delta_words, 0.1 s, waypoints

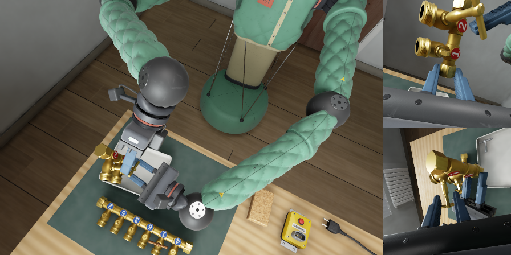R -97 485 160, -36 81 -46, 24 56 80, 24. L -115 581 189, -84 -2 54, 53 -23 81, 28. Camera 767, 7 88 47, 100 -8 0

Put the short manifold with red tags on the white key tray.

R up 13 away 9 tipright 1 L up 1 tipaway 0 close 27
